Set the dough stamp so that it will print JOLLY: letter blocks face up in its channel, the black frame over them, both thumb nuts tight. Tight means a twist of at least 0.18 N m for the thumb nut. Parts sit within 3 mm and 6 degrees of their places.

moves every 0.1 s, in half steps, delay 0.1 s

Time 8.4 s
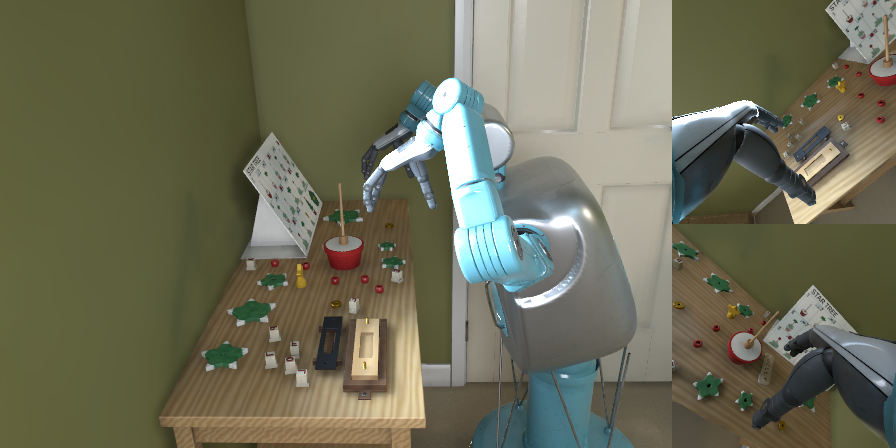C522 R529622629500600500401500515096t515488623i521606624m504606625e571596693 L527602521500600500599500485096t515512623i521394624m504394625e555601463

hold
Rm500498500
Ri498500500m500481499
Ri496500500m500456485
Ri495500500m501445462
Rm502460457
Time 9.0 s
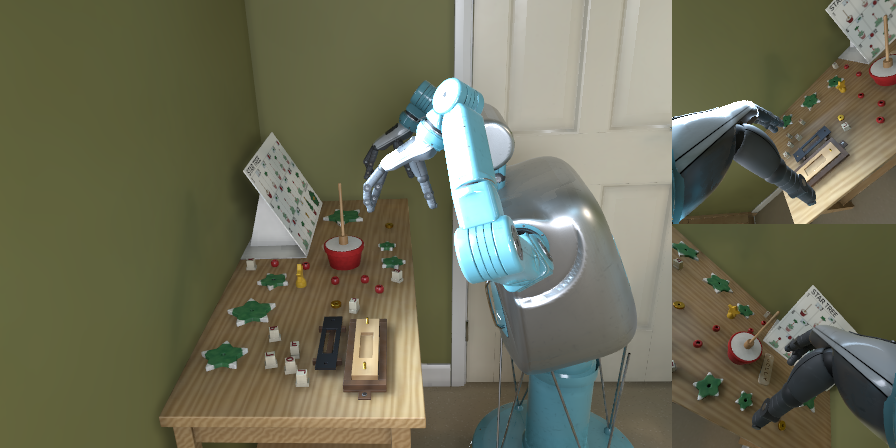C522 R529622629500600500401500515080t515488623i517606624m504560609e571596693 L527601521500600500599500485096t515512623i521394624m504394625e555601463

Ri498500500m502483470
hold
Rm500499494
Ri500499500m500500495
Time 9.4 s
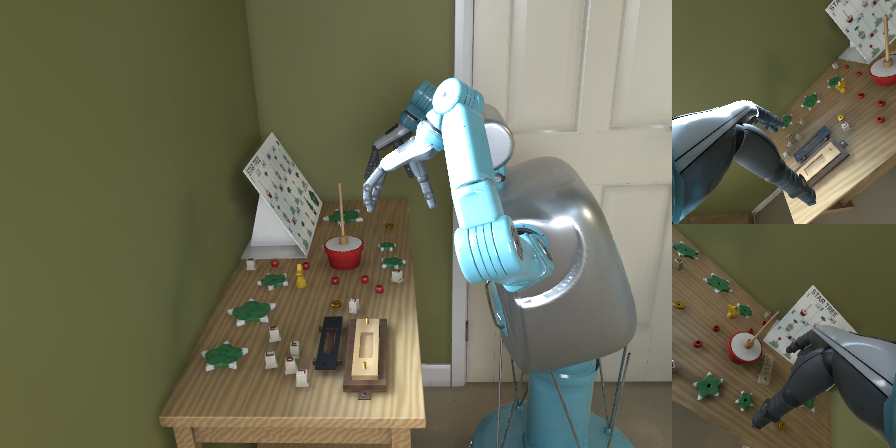C522 R529622629500600500401500515072t515488623i516605624m506543579e571596693 L527601521500600500599500485096t515512623i521394624m504394625e555601463

R499506502503502499500t500506501i500494501
R500516504504502500500t500511501i500489501 L498498504
R499532511510504498500t500512501i500486501 L495496506
R498548517515508496500t500513500i500486500 L491494509
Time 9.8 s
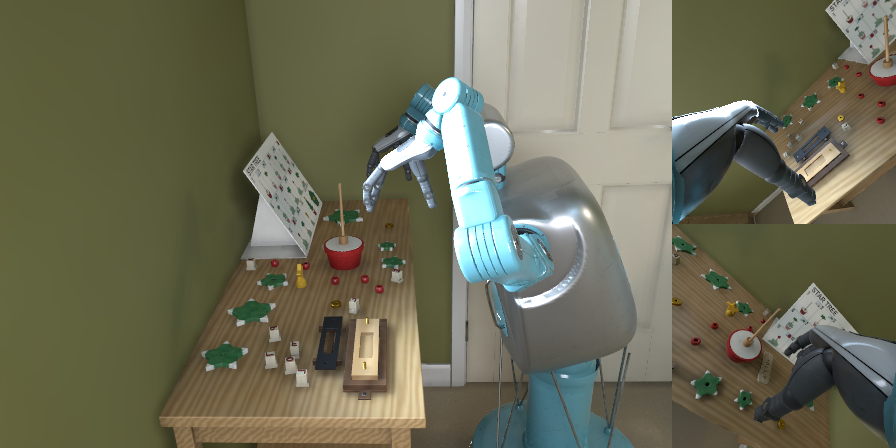C522 R529624629500600503401500516059t515496624i516596625m506544574e570596693 L527601521500600500599500485096t515512623i521394624m504394625e555601463

R498558519520510496500t500512500i500487500 L491492509500502500500
R497560521520512496500t500513500i500488500 L491492509
R498550517517510497500t500513500i500488500 L494492508
R498536513512506499500t500511500i500489500 L495496506
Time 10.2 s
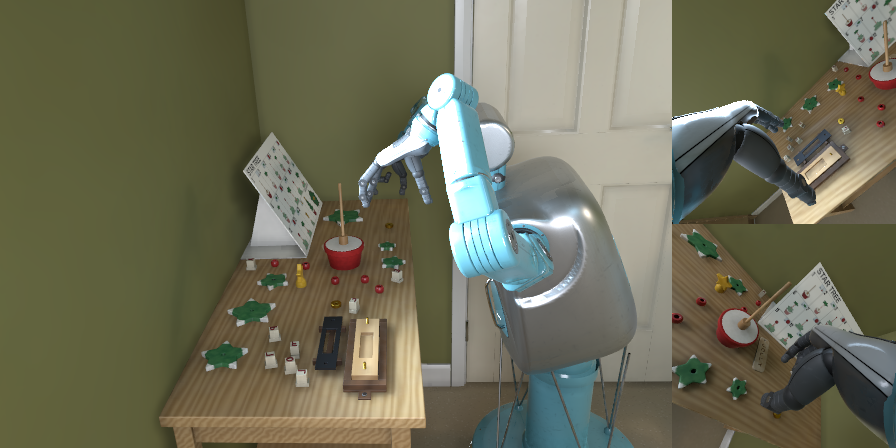C522 R529637635504598517403500524032t515513624i516577625m506544574e566598691 L525599524500600500599500484096t515512623i521394624m504394625e553599465

R499520506507502499500t500509500i500495500 L496498503
R501508503t500498500i500499500
Rt501507499i501490498m500500498
Rt500501500i499498500m499500500
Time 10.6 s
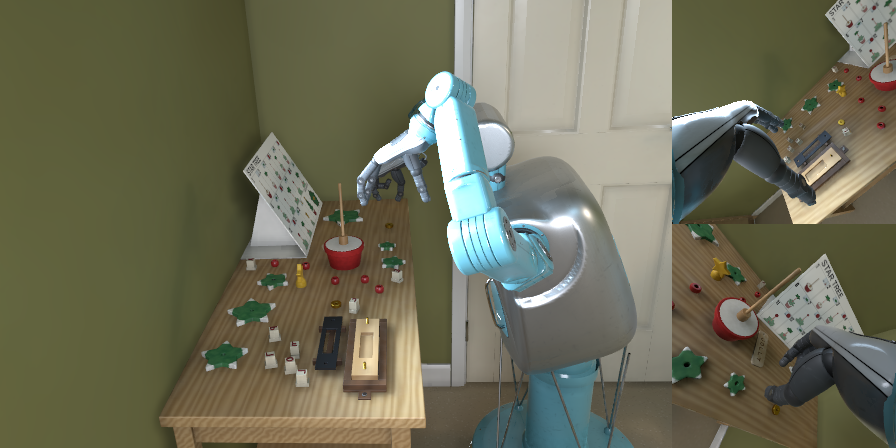C522 R529640636505598520403500525024t515519624i516572625m506544574e565598691 L524599524500600500599500484096t515512623i521394624m504394625e553598465

Rt500506499i500496499m499500500
Rt499499500i499504501m500500501
R500496500t500504500i500498500 L502496501
R502488501t500500501i500503501e498496499 L502488501e499490502
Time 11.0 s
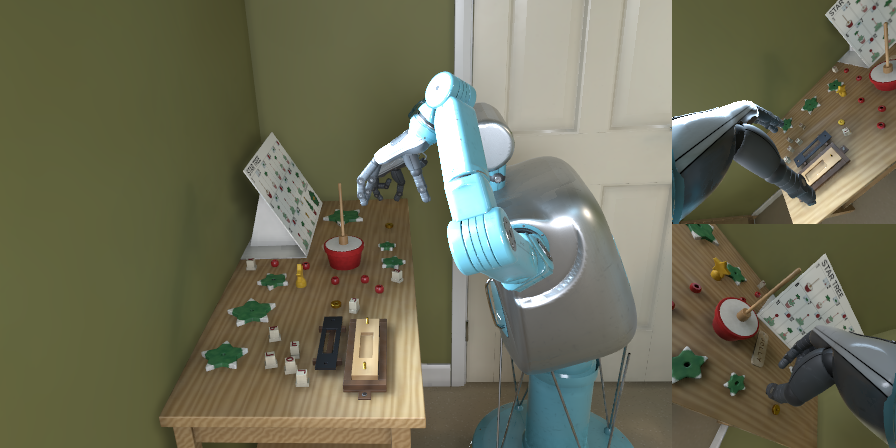C522 R529640636505598520403500525018t515523624i516569625m506543574e565598691 L524599524500600500599500484096t515512623i521394624m504394625e553598465

R503476499i500502500e496492498 L504478500e502480501
R503466499499500502500e499484497 L504468500e506472501
R503460499e500480496 L503460499499500502500e505464503
R503452499e503474495 L502450501e506458505
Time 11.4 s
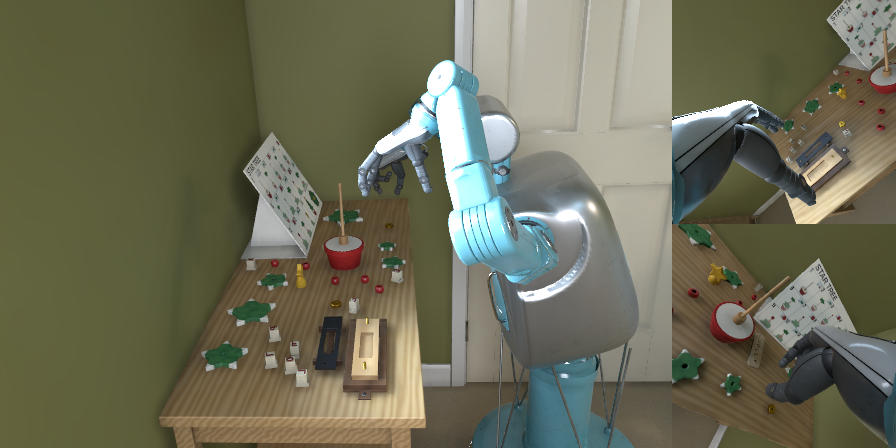C522 R529634635504598520403499525019t515523625i516570625m506543574e565596691 L525593524500600500599500484096t515512623i521394624m504394625e554594466

R502450501e503472495 L503448499e505458507
R500454500e505470494 L503454499e505460504
R498454499e507466495 L500456500e505460503
R500456500e509466495 L500456500e507460503
